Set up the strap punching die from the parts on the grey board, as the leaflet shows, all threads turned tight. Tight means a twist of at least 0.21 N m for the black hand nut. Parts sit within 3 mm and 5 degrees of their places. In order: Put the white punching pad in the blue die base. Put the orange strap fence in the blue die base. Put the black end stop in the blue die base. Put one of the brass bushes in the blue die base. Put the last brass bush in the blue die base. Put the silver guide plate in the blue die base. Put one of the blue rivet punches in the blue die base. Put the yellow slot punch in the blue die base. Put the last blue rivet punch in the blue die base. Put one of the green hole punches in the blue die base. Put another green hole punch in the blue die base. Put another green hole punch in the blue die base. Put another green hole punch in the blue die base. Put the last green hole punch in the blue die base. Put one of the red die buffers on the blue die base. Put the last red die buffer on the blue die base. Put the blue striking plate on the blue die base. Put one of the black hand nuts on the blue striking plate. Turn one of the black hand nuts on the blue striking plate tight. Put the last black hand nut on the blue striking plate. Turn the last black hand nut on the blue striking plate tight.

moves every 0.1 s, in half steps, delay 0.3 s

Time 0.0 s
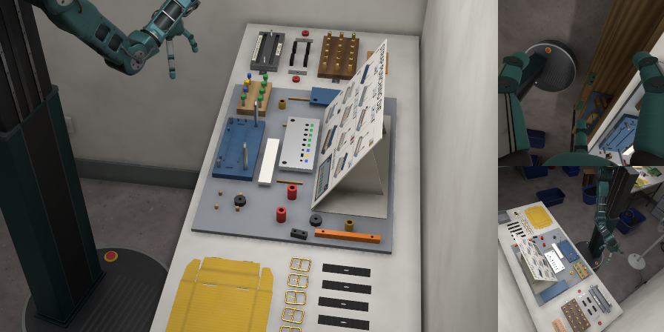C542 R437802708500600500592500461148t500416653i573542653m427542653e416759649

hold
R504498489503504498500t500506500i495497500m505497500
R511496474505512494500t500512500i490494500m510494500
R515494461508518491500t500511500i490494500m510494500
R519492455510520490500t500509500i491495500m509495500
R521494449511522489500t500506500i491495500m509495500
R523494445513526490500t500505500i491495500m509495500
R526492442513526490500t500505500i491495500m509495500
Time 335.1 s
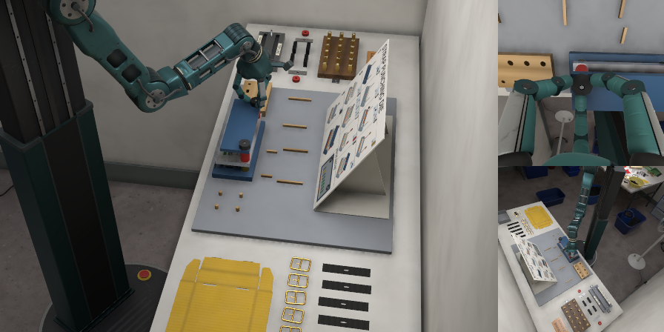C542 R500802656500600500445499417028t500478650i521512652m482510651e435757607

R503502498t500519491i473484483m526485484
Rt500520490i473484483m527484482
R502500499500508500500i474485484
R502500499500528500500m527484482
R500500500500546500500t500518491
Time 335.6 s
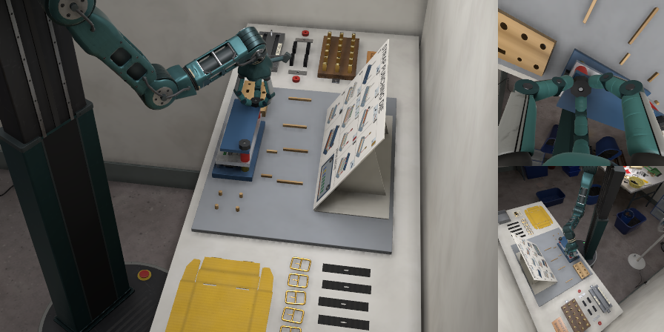C542 R500803656500600499482499402024t500479650i518510651m483510651e440755607

R500500500502556499500m527484482
R501500502502558499500
R502500503500556500500t500521490i478487486m525485483
R504500505499550498500
R506500505500532497500m524484483
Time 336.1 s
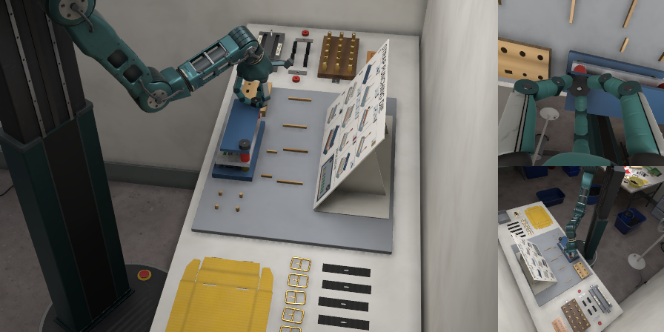C542 R500803655500600500450500413023t500477651i516509650m484509650e437756607

Rt500521489i475485484m524484484
Ri473484483m524484483
Ri473484483m523484484
R502500499500500500500m523484484
Rm523484484
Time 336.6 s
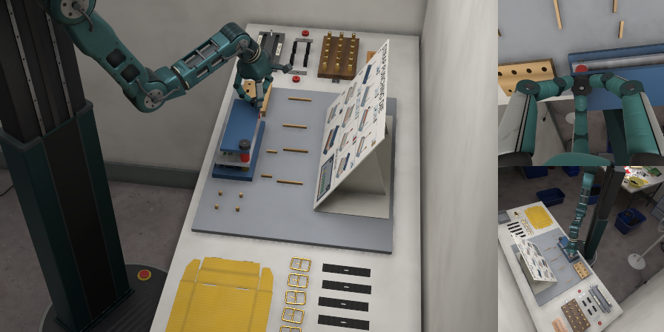C542 R500803656500600500429500430024t500480651i519511651m484509650e434758607

Rm523484484
Rm523484484
Rt500515493i479488489m518488489
Rt500505498i493495497m506496497
Rt500499500i500500501m499500500
Rt500499500i501500500
Rt500498500i501501500m499501500
Ri502501499
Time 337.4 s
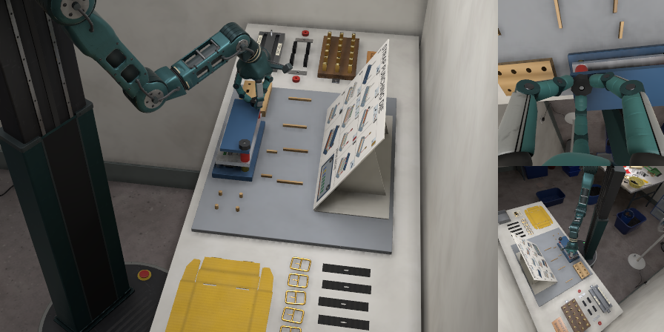C542 R500803656500600499429500429025t500479651i520511652m484509650e434757607

Rt500499499m499500499
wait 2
R503498498500502500500
R505494496
R505494496501502502500
Rm502499500
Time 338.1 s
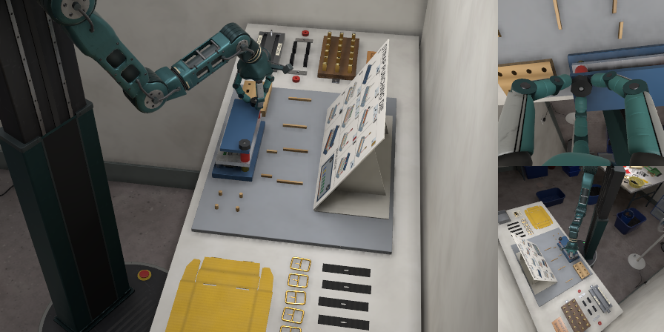C542 R500803656500600500429500430031t500476650i522513651m481511650e434758607

hold
Rm503498499
Rm504498499
R500494500499494498500
R502486499499488498500m505497498
R502482499500486500500
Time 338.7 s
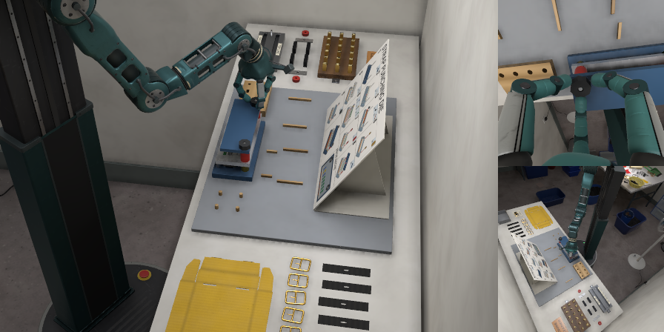C542 R501802656500600500428500431033t500476650i522513651m479512651e434757607

R502482499501486502500
R500482500500486500500t500499501i500500501m498501501
R498482501500484500500t500498502i501501501m494503502
R498482501500486500500t500497502m493504503
R500484500500488500500
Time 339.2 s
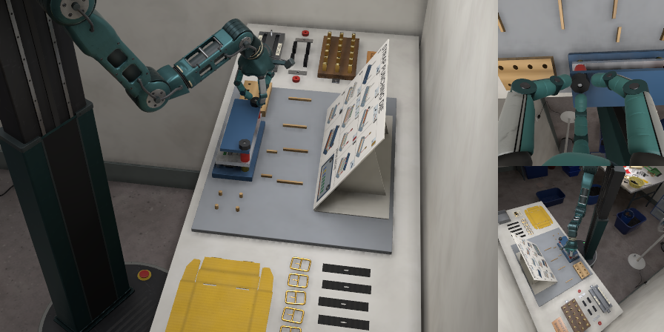C542 R501799655500600500435500424029t500476650i522513651m484510650e435757607

Ri501501500
Rt500499500
hold
hold
R471494505500494500500t500494500i505503500m495503500
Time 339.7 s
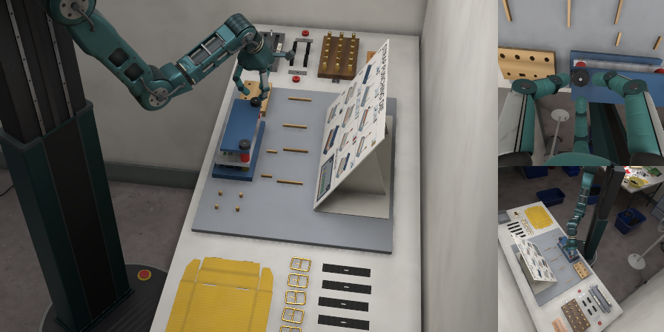C542 R501795656500600500444500417037t500473652i523513652m477513652e437756608

R439490509500488500500t500489500i510506500m490506500
R414486513500482500500t500488500i510506500m489506500
R404484516500478500500
R399484517500478503500t500497500
R397484516500478503500
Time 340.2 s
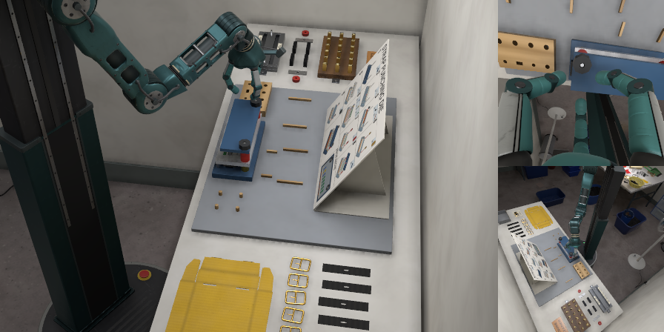C542 R493793657500600500449500414052t500465652i530517652m471517653e433758607

R399484517498478501500
R405484515500478500500
R424486513501484502500
R448492507500488503500
R474496505
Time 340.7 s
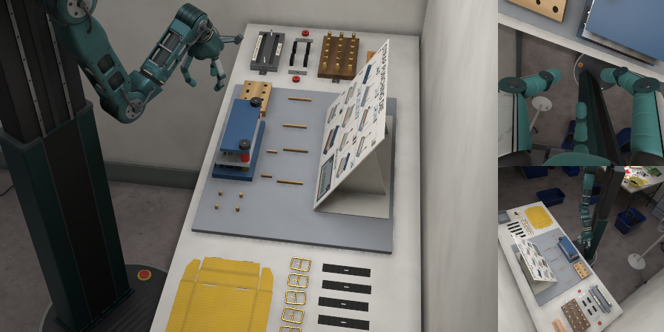C542 R465789661501600500468500405064t500460652i535520652m465520653e420763603

hold
hold
hold
hold
hold
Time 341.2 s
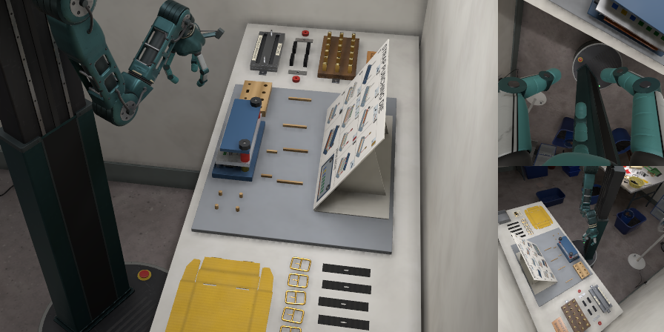C542 R455787663500600500475500403064t500460652i535520652m465520653e415764602

hold
hold
hold
hold
hold
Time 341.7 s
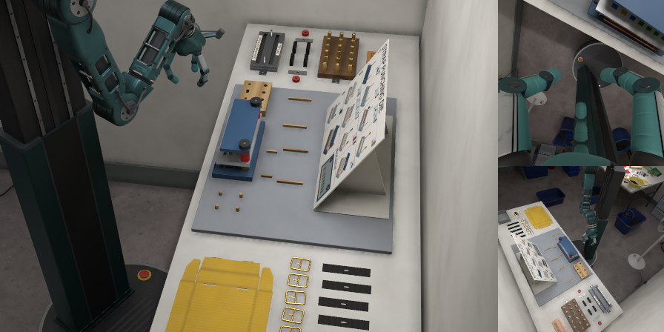C542 R455787663500600500475500403064t500460652i535520652m465520653e415764602

hold
hold
hold
hold
hold
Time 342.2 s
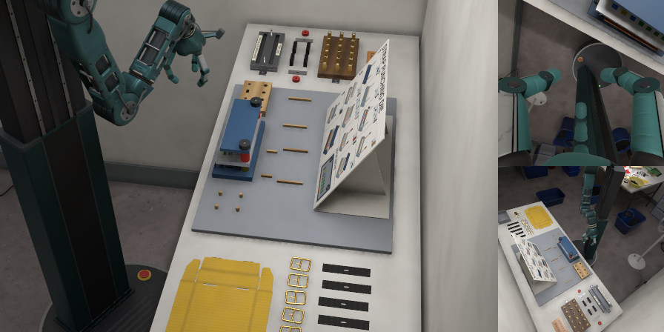C542 R455787663500600500475500403064t500460652i535520652m465520653e415764602

done
